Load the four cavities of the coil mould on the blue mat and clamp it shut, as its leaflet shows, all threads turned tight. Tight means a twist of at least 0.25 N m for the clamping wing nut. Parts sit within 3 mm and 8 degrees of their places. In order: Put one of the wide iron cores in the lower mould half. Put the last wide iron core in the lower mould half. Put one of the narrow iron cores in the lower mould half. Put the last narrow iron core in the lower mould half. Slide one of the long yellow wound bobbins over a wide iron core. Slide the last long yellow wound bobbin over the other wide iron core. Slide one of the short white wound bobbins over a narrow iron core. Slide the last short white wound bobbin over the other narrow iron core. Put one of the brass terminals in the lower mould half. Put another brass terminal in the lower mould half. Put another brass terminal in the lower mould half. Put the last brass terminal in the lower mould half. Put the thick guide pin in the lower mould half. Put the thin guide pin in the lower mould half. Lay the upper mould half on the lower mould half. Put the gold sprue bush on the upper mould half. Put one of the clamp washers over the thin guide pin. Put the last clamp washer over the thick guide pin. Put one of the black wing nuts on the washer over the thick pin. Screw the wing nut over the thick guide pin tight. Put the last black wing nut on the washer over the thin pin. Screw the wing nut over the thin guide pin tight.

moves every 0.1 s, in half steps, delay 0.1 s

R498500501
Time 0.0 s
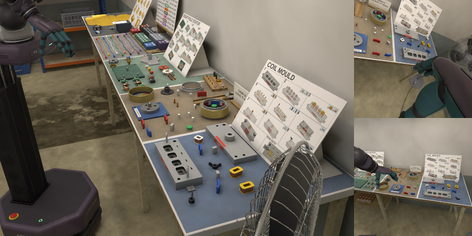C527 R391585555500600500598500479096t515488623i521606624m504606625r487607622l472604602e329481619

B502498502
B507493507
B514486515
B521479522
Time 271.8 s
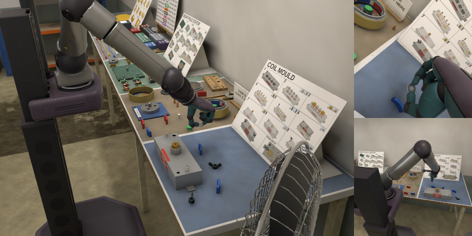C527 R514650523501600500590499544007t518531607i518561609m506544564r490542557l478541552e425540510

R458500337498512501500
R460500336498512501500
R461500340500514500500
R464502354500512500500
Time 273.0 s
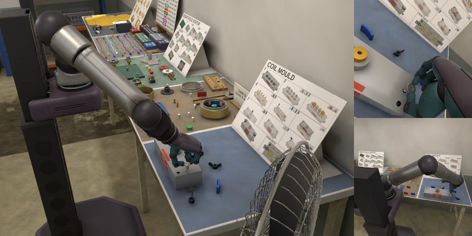C527 R503655477500600500594500533007t518531607i518561609m506544564r490542557l478541552e414552497

hold
hold
Rt499502498i501493496r500501500
hold
R499498504
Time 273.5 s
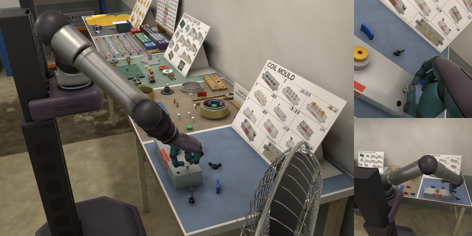C527 R503655477500600500594500533007t518531607i518561609m506544564r490542557l478541552e414552497

hold
hold
R499500504
hold
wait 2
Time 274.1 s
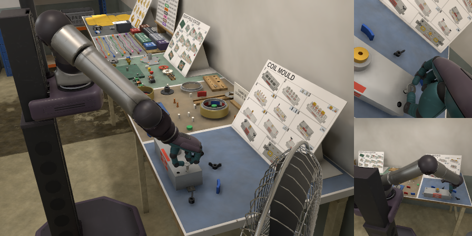C527 R503656477500600500594500533007t518530607i518561608m506544564r490542557l478541552e414552497

R498498501502500499500
R500500500503500497500
R500500500502500495500
R500502500502500495500
R500504500502500495500
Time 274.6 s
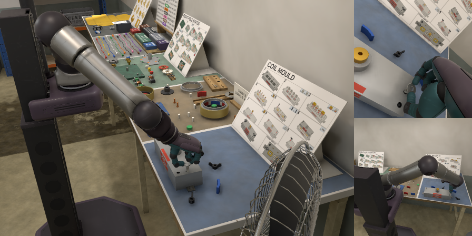C527 R503656477502600501594498533007t518530607i518561608m506544564r490542557l478541552e413553496

R500506500
R501508502
hold
R498502505
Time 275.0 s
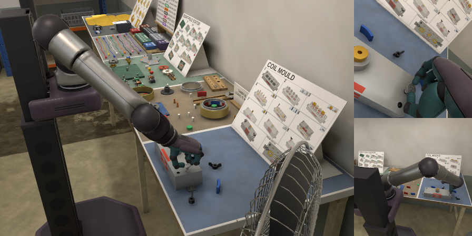C527 R503657477504600502594496533007t518530607i518561608m506544564r490542557l478541552e412555495

R497500503
R496500501
R497500499
R497502499
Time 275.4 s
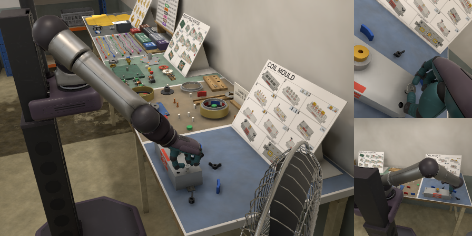C527 R503657477504600502594496533007t517530607i518561608m506544564r490542557l478541552e412555495

R498504501
R499508503
R499510503
R499514503
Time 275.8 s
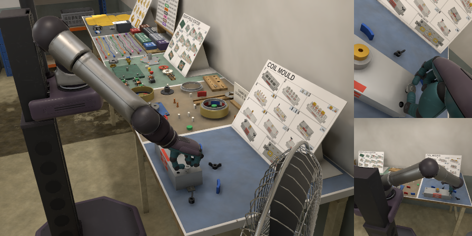C527 R503658477504600502594496533007t517530607i518561608m506544564r490542557l478541552e412556494

R499514503
R499514503
R499514503
R498512501
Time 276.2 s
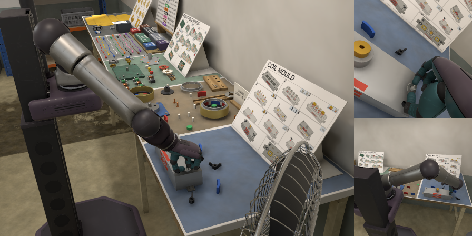C527 R503661477503600502594496533007t517530607i518561608m506544564r490542557l478541552e413557494

R498510501
R498506501
R499498503
hold
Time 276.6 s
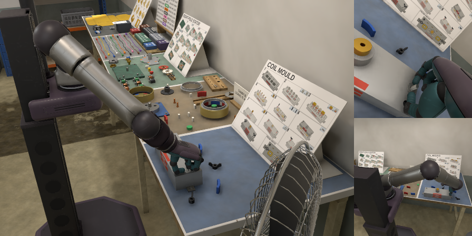C527 R503662477504600502594496533007t517531606i518561608m506544564r490542557l478541552e413558493

hold
hold
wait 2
Ri501496498
Rt500501500i500499500
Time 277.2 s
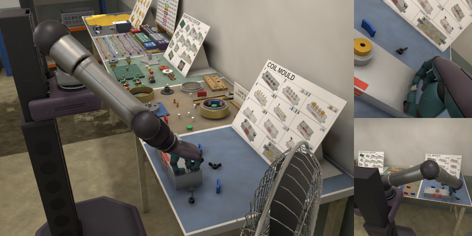C527 R503662477504600502594496533007t517531606i518561608m506544564r490542557l478541552e413558493

Rt500498500i500502500
Rt500495501i500504500
Rt500492501i499509499m500500502r500499501l500499501
Rt500494501m500499505r500500502l501498503
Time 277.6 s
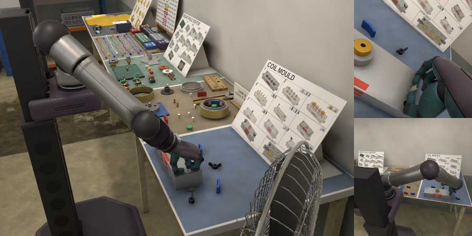C527 R503661477504600502594496533014t517526607i518565608m506544564r490542558l478541552e413558493

Rm500499507r500497504l500499502
R500500500t500498499m500500506r500499506l501498503
R500498500t499499499m500500505l501498503
R500494500t499499499r500501503
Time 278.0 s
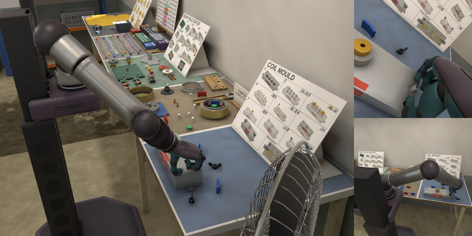C527 R503661477503600502594496533019t517523607i517570608m506544571r490540563l479539555e413558493

R498484501t500501500m500500502r500500502l500500502
R499472503r500500502
R499460504
R502446512500498500500l500501501
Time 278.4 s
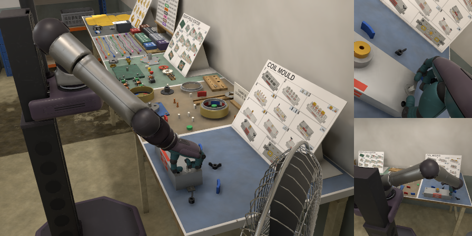C527 R503659477504600502594496533019t517523606i517570608m506544574r490540566l479538558e412557494

R504442528500494500500
R510450558500488500500l500500501
R515466592500480500500
R523482627500472500500
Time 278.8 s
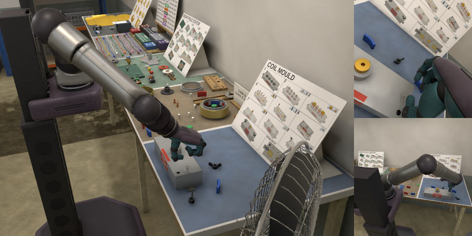C527 R505650484504600502592496538018t517524606i517570608m506544574r490540566l478539559e412549498

R527492650498468501500
R529498663498464501500
R529498670500464500500
R530500672500464500500
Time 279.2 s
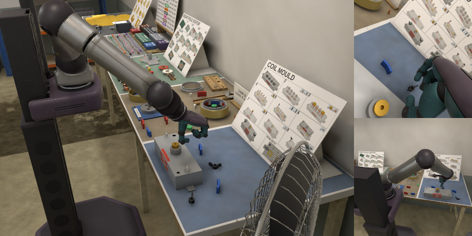C527 R509649506503600502585497553018t517524606i517570608m506544574r490540566l478539559e416546501

R529500670500464500500
R529498670499462498500
R527498670499462498500
R527498670499464498500
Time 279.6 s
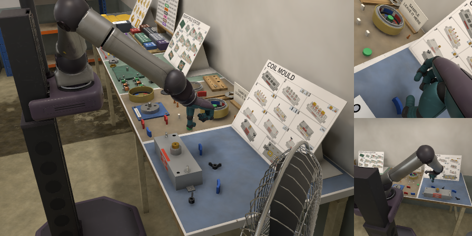C527 R515649537503600502570497571018t517524606i517570608m506544574r490540566l478539559e428544507

R530498672500464500500
R530498672500464500500
R529498670500462500500
R529498670500464500500
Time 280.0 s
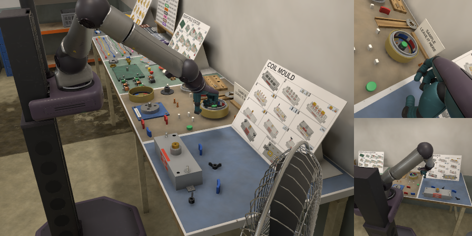C527 R520649561502600502556497583018t517524606i517570608m506544574r490540566l478539559e438544514

R529498670498464501500
R527498670498464501500
R527498670499464498500
R527498670499464498500
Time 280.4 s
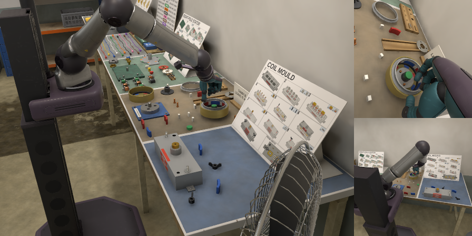C527 R526649592501600501536498593018t517524606i517570608m506544574r490540566l478539559e457547529

R529498668499462498500
R529498670500462500500
R529498668500464500500
R529500670500464500500
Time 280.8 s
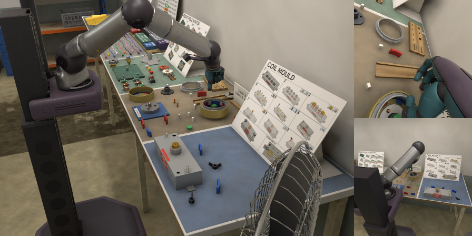C527 R531649616501600501517499598018t517524606i517570608m506544574r490540566l478539559e466552541

R529498668498464501500
R529500670498464501500
R527500664500464500500
R525506657499466498500
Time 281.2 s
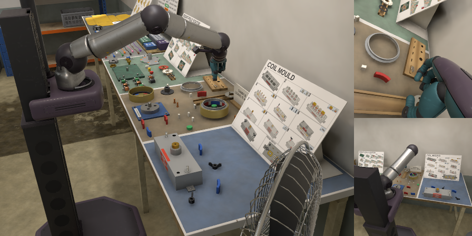C527 R537649644500600500497500600018t517524606i517570608m506544574r490540566l478539559e477562562

R521516634499470498500
R516532602499478498500
R510546566500486500500
R505556534
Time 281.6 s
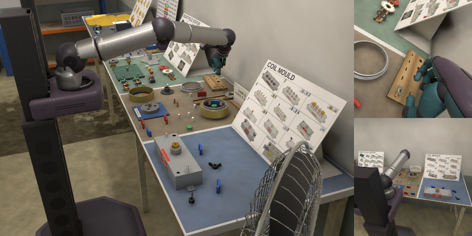C527 R541654667500600500480500598018t517524606i517570608m506544574r490540566l478539559e481581589

R500554513
R501544502
R499528498
R499514498
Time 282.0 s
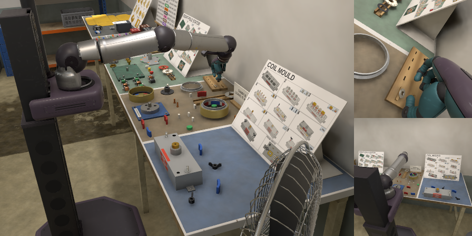C527 R541662669500600500479500598018t517524606i517570608m506544574r490540566l478539559e481588593

hold
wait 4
R498498494
R497498492
hold
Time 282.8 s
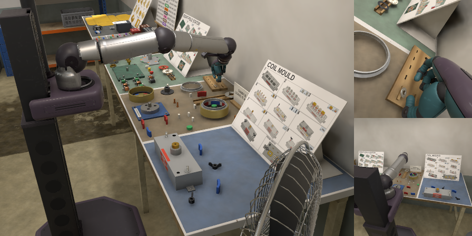C527 R542663669500600500479500598018t517524606i517570608m506544574r490540566l478539559e481589593

hold
hold
R497504499
R497514499
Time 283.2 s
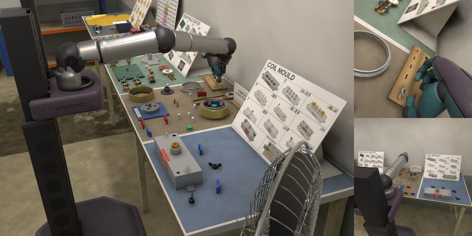C527 R542663668500600500479500598018t517524606i517570608m506544574r490540566l478539559e482588592

R497528499500502500500
R497538499
R497538497
R497530497500502500500
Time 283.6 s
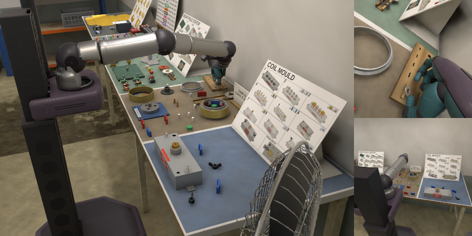C527 R541667668500600500480500598018t517524606i517570608m506544574r490540566l478539559e482590592

R499516496
hold
R499502498
hold
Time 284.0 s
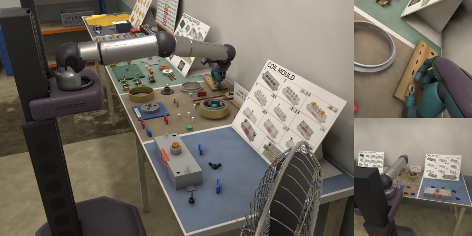C527 R541670668500600500480500598018t517524606i517570608m506544574r490540566l478539559e482593593

hold
hold
Rt500504500i501495500
hold
Ri500495500
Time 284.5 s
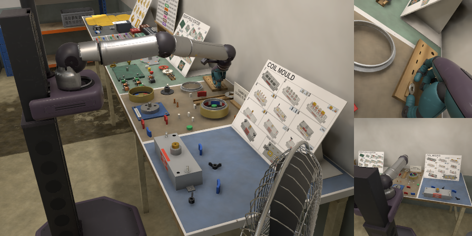C527 R542670668500600500480500598015t517526606i517568608m506544574r490540566l478539559e482593593

Ri500495500
Rt500502500i500495500
Rt500498501i500498500
Rt500499500i500498499r500500499
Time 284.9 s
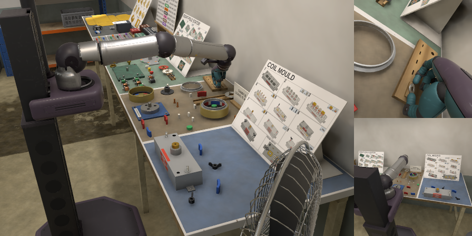C527 R541670668500600500480500598010t517528606i518563608m506544574r490540566l478539559e482593593

R497500497t500501500i500497498m500500497r500500497l501501498
R497498497l501501497
R497492497t501503499i501496498m500500497r500500497
R499482496i501495498m500500497r500500497l501500498
R499468496t501503500m500500497r500500497l500500498
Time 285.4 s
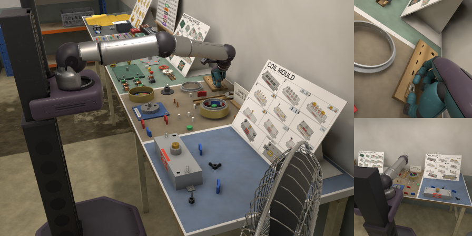C527 R541670668500600500480500598009t517529605i518562607m506544571r490540563l479540557e482593593

R498450494m500500497r500500497l500500498
R495432491501502497500m500500497r500500497l500501498
R490422476499504496500t500503498i501496499m500500497r500501498l500501498
R480424450498510494500t499502498m500501498
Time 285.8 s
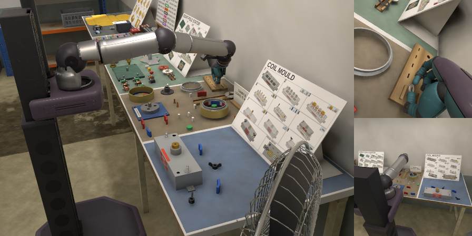C527 R541662668500600500481500598007t518531607i518561607m506544567r490540559l479540554e482584589

R467440418495516493500t499501499i500497500r500501500
R454462385493522492500i500496499m500500501l500500501
R442482363492524490500m500500502r500500501
R437494348492528488500t500502500i500498500
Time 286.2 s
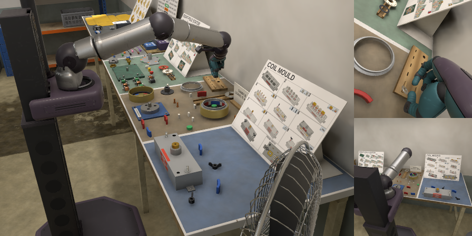C527 R536653654504600497490504599004t517532606i518558607m506544566r490541559l478541553e478564572

R435500349494528487500t500504501i500496501m500499508r500499507l501499506
R451500388495520491500t500504501
R470500438t500504500i500495500m500500506
Rt500503500i501496500
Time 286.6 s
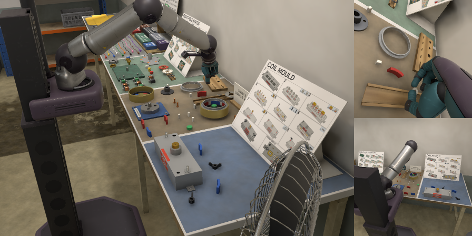C527 R527653632510599492504507600000t517535607i519555608m506543573r490540565l479539559e470550557

Rt500503500
Rt500503500
R497498499500500500500t500499500i499504500
R500500500502504499500t500487500i498517500
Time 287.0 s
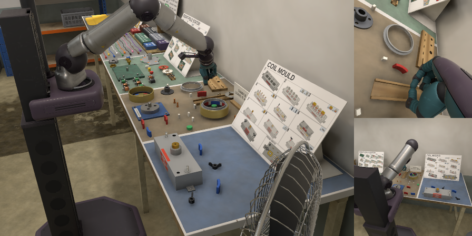C527 R526653631510599492505508600000t517538607i520552608m506544574r490540566l479539559e470550557

R503500503502512499500i498517499
R512504511504528499500t499489501
R519506519504544499500t499496500
R528512526506562500500
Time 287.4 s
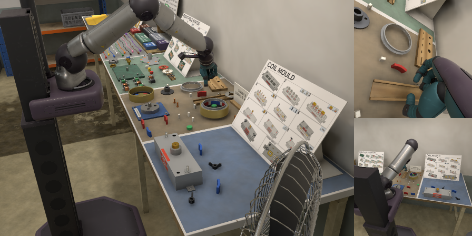C527 R527653632510599492511507599015t517526607i518568608m506544574r490540566l479539559e470550558

R535514532509576501500t500499499
R540518535511588500500
R542516536511592500500
R542516536511592502500
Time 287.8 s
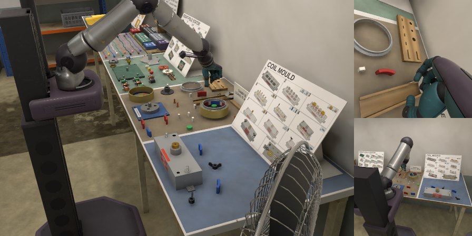C527 R532656637506600493548503588017t517524606i517569607m506544574r490540566l479539559e468546570

R542514536511590502500
R536510532510578503500
R531506527507564502500
R521502518504544501500
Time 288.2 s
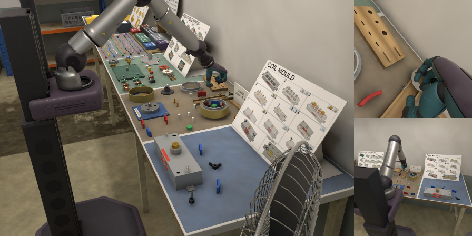C527 R540660643500600498586501550017t517524606i517569607m506544574r490540566l479539559e460545602

R514500510502528499500
hold
hold
hold
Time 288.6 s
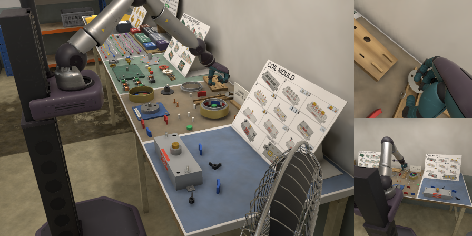C527 R542660645500600500593500536017t517524606i517569607m506544574r490540566l479539559e457547610

hold
R495504493
R494512487
R488526477
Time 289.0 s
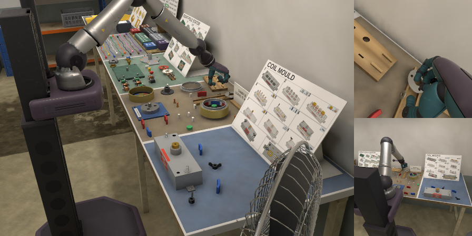C527 R542660645500600500593500536017t517524606i517569607m506544574r490540566l479539559e457547611

R483538470
R481542469
R483542470
R486536479
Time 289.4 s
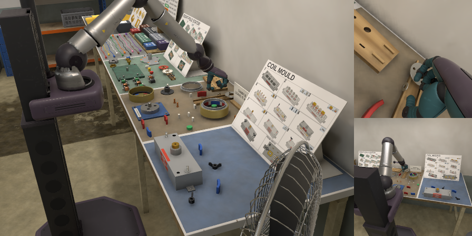C527 R540665641500600499593500536017t517524606i517569607m506544574r490540566l479539559e459548608

R491532486
R495524493
R497516499
R497508503
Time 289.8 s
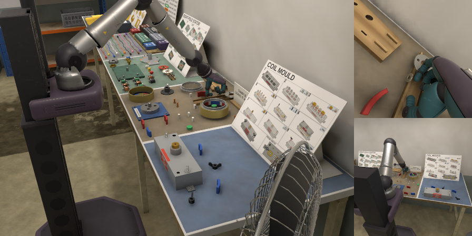C527 R538671639500600499593500536017t517524606i517569607m506544574r490540566l479539559e462550607

R495504510
R492500513
R491500516
R491498516
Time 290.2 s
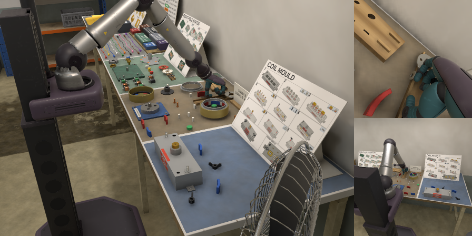C527 R538672641500600499593500536017t517524606i517569607m506544574r490540566l479539559e461551609

R493498515
R494498513
R494498508
R497498503
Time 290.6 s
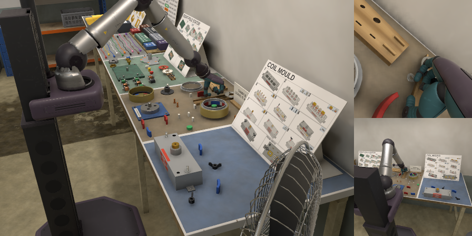C527 R537672644500600499593500536017t517524606i517569607m506544574r490540566l479539559e460552611

hold
hold
hold
R500502500
R501504502
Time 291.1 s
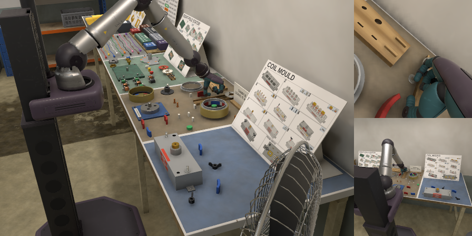C527 R536672644500600499593500536017t517524606i517569607m506544574r490540566l479539559e460552612

R501508504
R501510504
R501510502
R500510500
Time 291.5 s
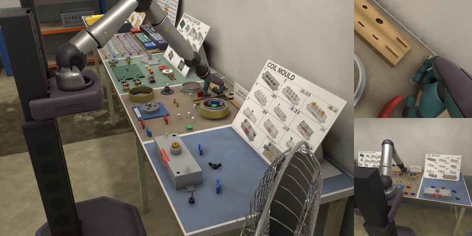C527 R537674645500600499593500536017t517524606i517569607m506544574r490540566l479539559e460553613

hold
R499504498
hold
R499502498
Ri499501501
hold
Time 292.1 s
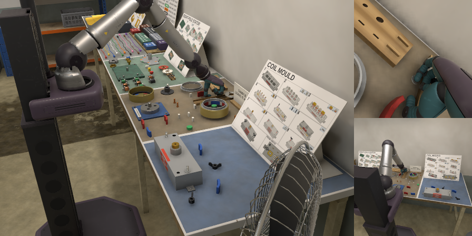C527 R537675645501600500593500536017t517524606i517568607m506544574r490540566l479539559e461554613

Ri499501502
hold
R499502498500498500500i499502502
R501504502501494502500i499502502
R502504506501488502500
R504504511501480502500i499503502
R505506513501476502500
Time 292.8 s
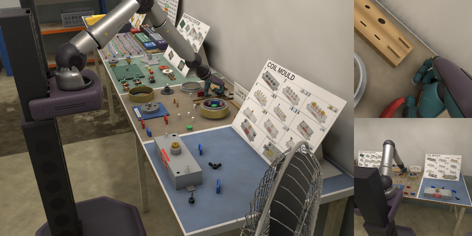C527 R538675646500600500591500540017t517524606i517568607m506544574r490540566l479539559e463554609

R505506515501472502500
R506506513501474502500
R503506509500480500500i499504503
R502498506500488500500
